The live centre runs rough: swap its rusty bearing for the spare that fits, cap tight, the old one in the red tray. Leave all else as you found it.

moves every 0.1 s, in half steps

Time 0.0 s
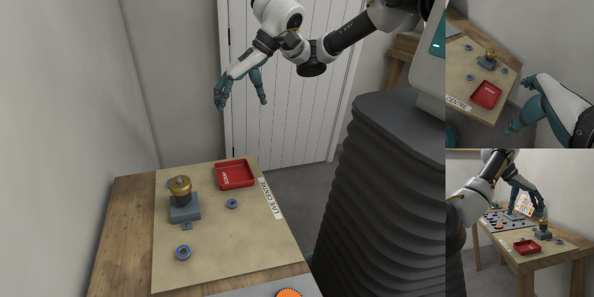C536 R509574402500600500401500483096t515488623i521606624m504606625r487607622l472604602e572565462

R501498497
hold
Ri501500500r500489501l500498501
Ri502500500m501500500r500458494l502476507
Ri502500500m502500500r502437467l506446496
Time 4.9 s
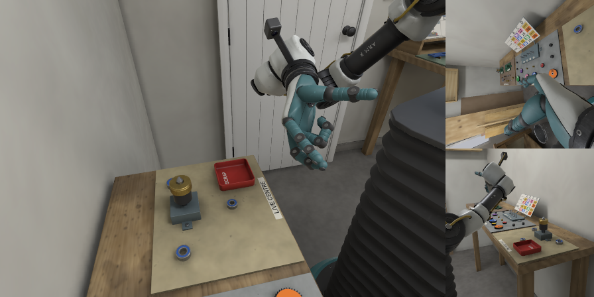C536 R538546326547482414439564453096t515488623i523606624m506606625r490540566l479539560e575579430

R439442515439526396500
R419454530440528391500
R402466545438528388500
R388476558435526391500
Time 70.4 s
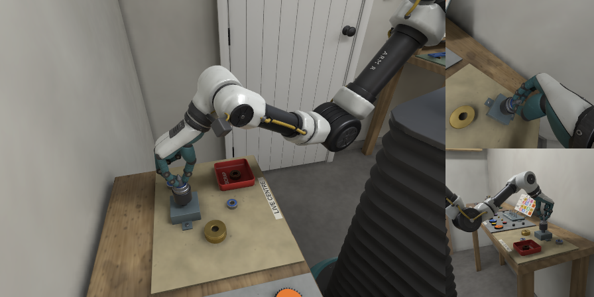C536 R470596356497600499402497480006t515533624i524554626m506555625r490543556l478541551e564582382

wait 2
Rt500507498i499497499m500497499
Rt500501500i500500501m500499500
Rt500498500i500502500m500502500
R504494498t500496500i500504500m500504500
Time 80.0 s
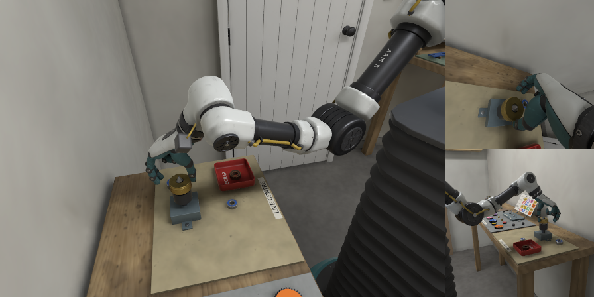C536 R466598357501600500403501524067t503501623i524584626m506583626r490540566l478539559e561578372

R460498465499480503500t516506502
R450498487499482503500t512511501
R453498513500482500500t504513500
R468496530500480500500t499514500
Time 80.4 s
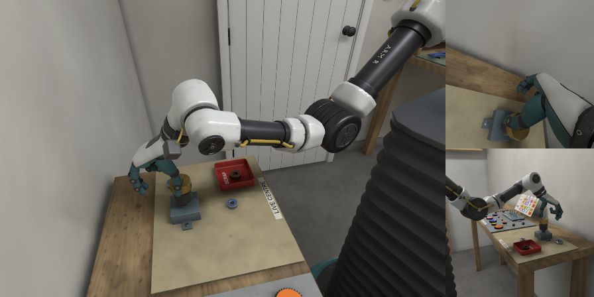C536 R458598352501600500401501511065t526504624i524584626m506583626r490540566l478539559e555574371

R489496538501478502500t495511500
R514496540501478502500t490506500
R532498532501478502500t488499500
R545500517500480500500t488491501
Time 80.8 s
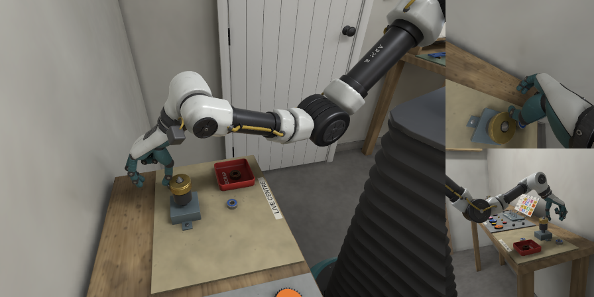C536 R457598359500600500400500498043t521526622i524584626m506583626r490540566l478539559e555576379

R551504497500480500500t490485502
R549504473500478500500t496481502
R539502456500478500500t501481501
R520500443499480498500t509485501
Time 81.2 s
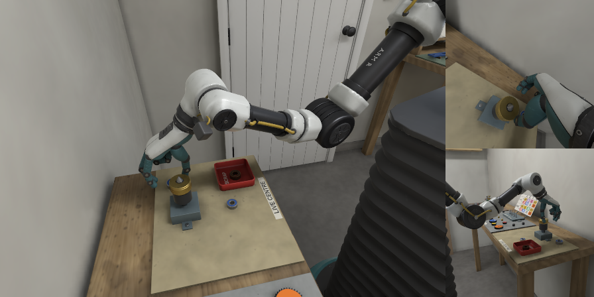C536 R465598358500600500401500484061t503508623i524584626m506583626r490540566l478539559e560580381

R500500443500480500500t513494501
R479498450500480500500t514502501
R465498466498480501500t511508501
R455498488498482501500t504512500
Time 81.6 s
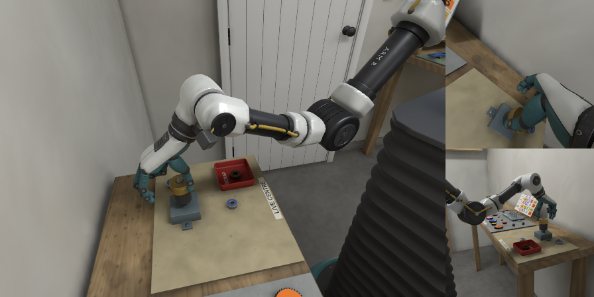C536 R463598348501600500404501471070t521498624i524584626m506583626r490540566l478539559e557577375

R458498510501482502500t498512500
R471496528501480502500t494511500
R490496540501478502500t491510501
R509500544501478502500t488502501
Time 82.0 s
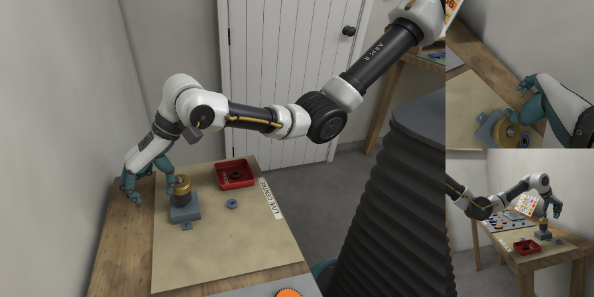C536 R456598350500600500409500460049t527520623i524584626m506583626r490540566l478539559e552573380

R530502537500478500500t487494501
R548502522500478500500t486487501
R556502503502478499500t491481501
R555502477500478500500t498479501
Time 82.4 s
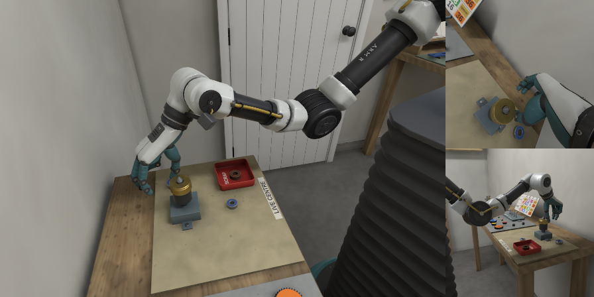C536 R462598357500600500415500447051t505517623i524584626m506583626r490540566l478539559e555577388

R543502459500480500500t505485500
R523500445500480500500t509493501
R504500446499480498500t512500501
R484498450497480499500t511507501
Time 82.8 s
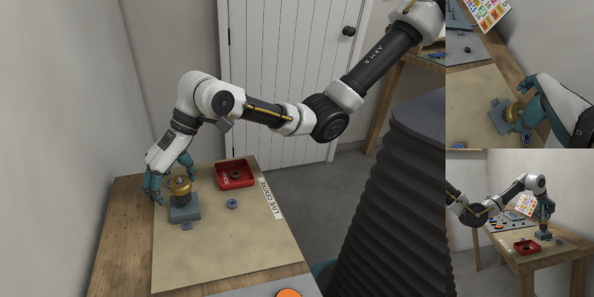C536 R468599349501600501423501436074t512495623i524584626m506583626r490540566l478539559e556578384

R468498464498480501500t506513501
R458498484499480503500t499514500
R459498507501480502500t493514500
R468498530501480502500t491512500
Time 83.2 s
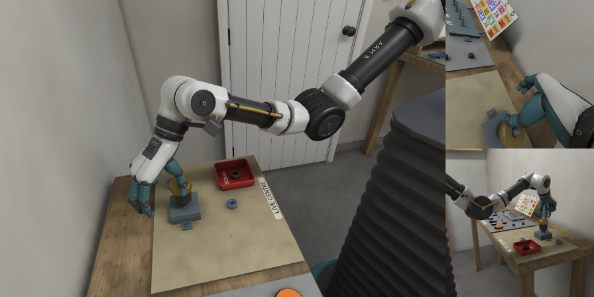C536 R462599343501600500432500427059t530510623i524584626m506583626r490540566l478539559e550572380

R479500547501478502500t487505500
R489500558501478502500t486496501
R503502560501478502500t484489501
R529502548500478500500t488485501
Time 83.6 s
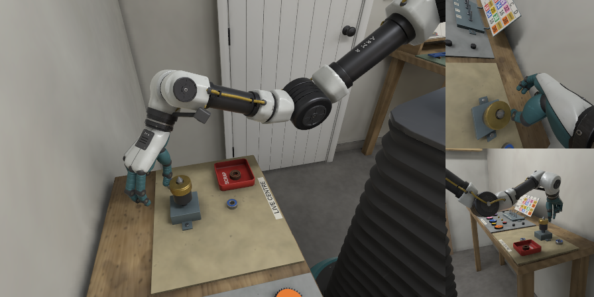C536 R458599353501600500442501419051t513517624i524584626m506583626r490540566l478539559e546568388

R552496527498478501500t498493500
R568494504500480500500t504497501
R562496492500482500500t506499501
R536496492
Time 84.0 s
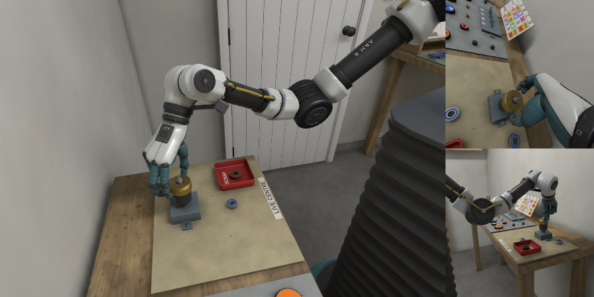C536 R469599356500600500453500411058t513510624i524584626m506583626r490540566l478539559e551574396

Rt502500500
hold
R502498499
Rt500503500i500497500m500496500
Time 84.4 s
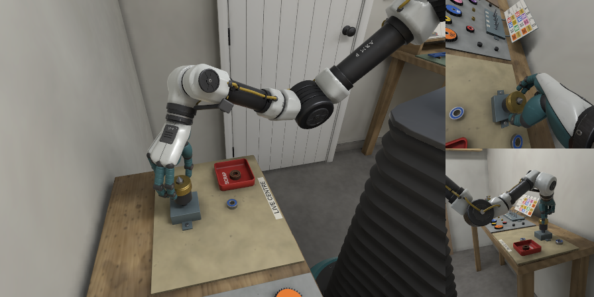C536 R470599356500600500455500411058t515510625i524584626m506583626r490540566l478539559e552574396

Rt500505500i500495500m500495500
Ri500495500m500495500
Rt500504500i500495500m500494500
Rt500504500i500495500m500494500
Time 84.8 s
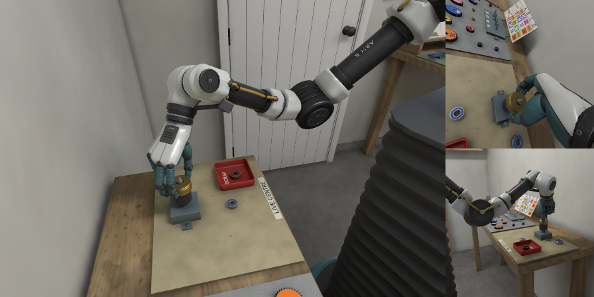C536 R470599356500600500455500411048t515515625i524578626m506577626r490540566l478539559e552574396

Rt500504500i500495500m500494500
Ri499498500m500497499
Rt502525495i498488498m500488496r500500498l501500499
Rt504544484i498479494m499479491r500500497l501500497
Rt506552477i498473492m499474489
Ri497474492r500500497l501500497
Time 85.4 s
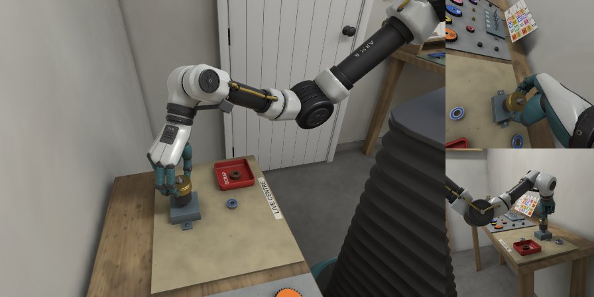C536 R470599356500600500455500411041t515518624i525574625m506574625r490540563l479539557e552574396

Rt506552476i496472491m500472489r500500497
Rl500500498
Rr500500497l500500498
R504498498500510500500
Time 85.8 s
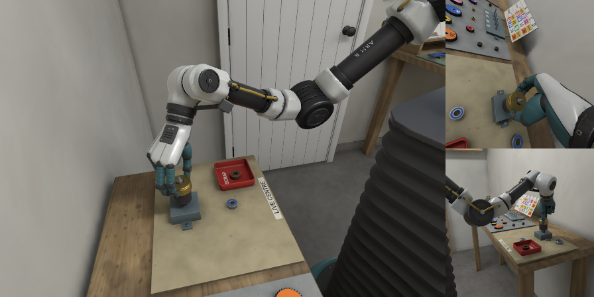C536 R470599356500600500455500411041t515518625i524574625m507574625r491540560l479539554e552574396

R504498498500538500500m498472488r500501497l500501498
R504498498500562500500
R502496499501576502500
R500496500501570502500t511552475m498471488r499501499l500501499
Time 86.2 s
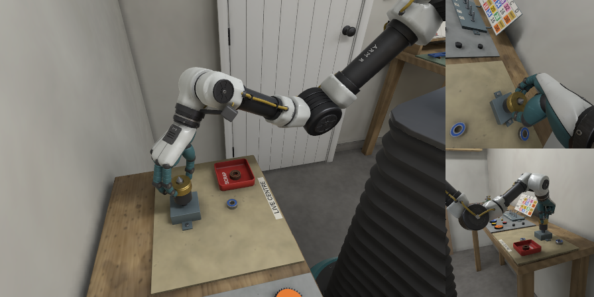C536 R470599355501600500427500431041t509519624i525573625m508575625r491541557l479540552e558579393

R502496499500494500500
Rt516552475r499501499l500501499
hold
hold
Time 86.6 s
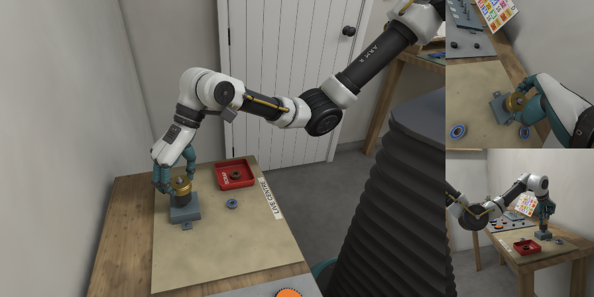C536 R470599356501600500429500429041t514518624i525574625m508574625r490542556l478541551e557579394

hold
R505498498501510502500
R505500498501520502500
R505500498501526502500
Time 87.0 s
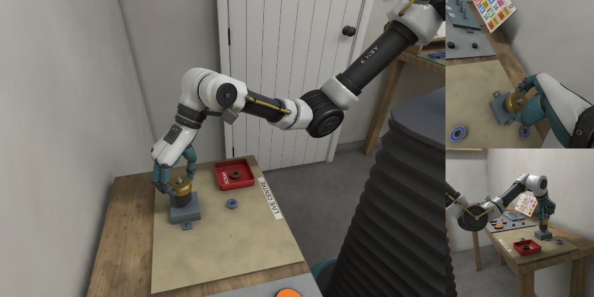C536 R470599356500600500425500433041t512518624i525574625m508575625r490542556l478542551e558579393

R504500500500528500500t513552475r500501499
R504500500500528500500
R504498500500528500500
R504498500500522500500t516552475m497470487
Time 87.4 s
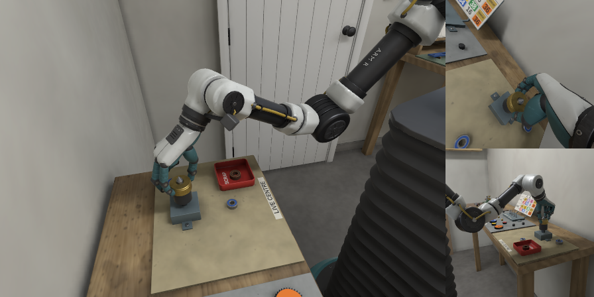C536 R470599355500600500415500447041t508519624i525573625m509575626r490543556l478542551e561581390

R502496499500496500500
Rt520552475
hold
Rt519553474i495473491
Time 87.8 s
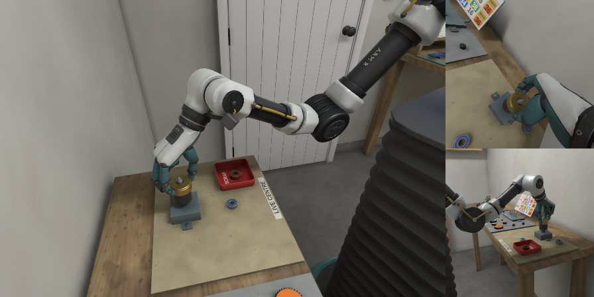C536 R470599355500600500417500444041t510519624i525573625m507575626r490543556l478542551e560581390

hold
Rt515540486i496480494m498478492
Rt505512498i499494499m499493498
Rt500499500i501501500m500501500
Rt500497500i501503500m501503500
R503494501t501495500i500505500m501505500r500500501
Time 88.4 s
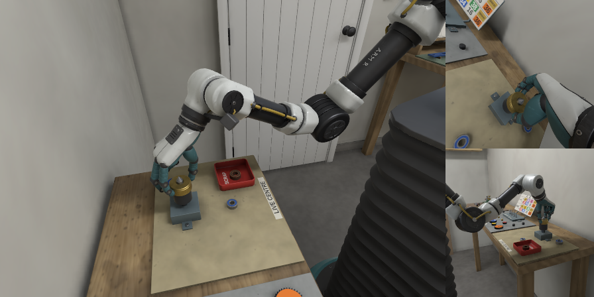C536 R470599355500600500417500445046t509516624i526575625m507577626r490543556l478542551e560581390

R504482500t504483499i499518500m500517499r500497503l500499501
R504466498t505482500i498520500m499518500r500498506l501498505
R502446499t504489500i499511500m499509500r500499504l500499504
R502432499t502498501i499501500m499501500r500500503l500499503
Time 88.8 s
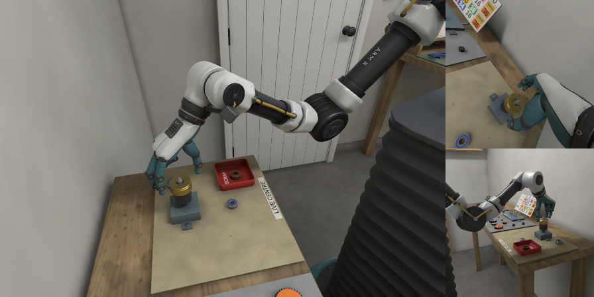C536 R470594356500600500416500446081t514499624i524594626m507594626r490540561l478540555e559580390

R502426499t501502500r500500502l500500502
R503430501t501502500r500500502
R503446501r500500502l501500502
R503462501r500500502
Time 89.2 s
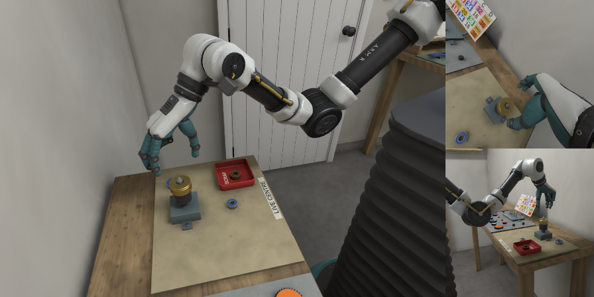C536 R470581356500600500416499446077t515501624i524592626m506593626r490540563l478540557e554576389

R504480498r500500502l500500502
Rr500500502l500500502
hold
hold
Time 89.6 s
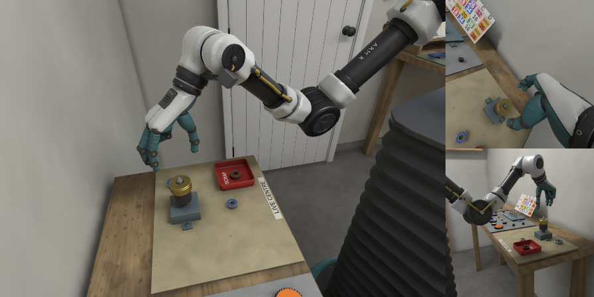C536 R470579356500600500416500446077t515501624i524592626m506593626r490540566l478539559e553575388

hold
hold
hold
hold
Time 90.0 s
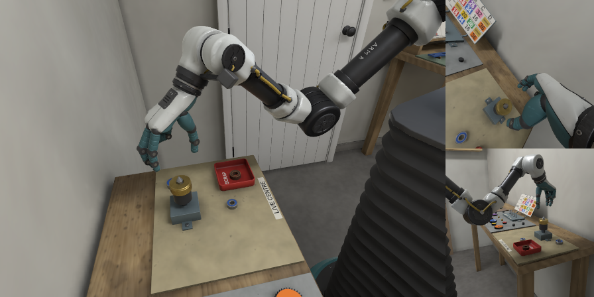C536 R470579356500600500416500445077t515501624i524592626m506593626r490540566l478539559e553575388

hold
hold
hold
hold
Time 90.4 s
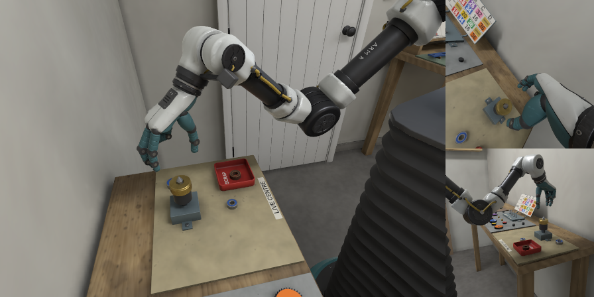C536 R470579356500600500416500445077t515501624i524592626m506593626r490540566l478539559e553575388

done
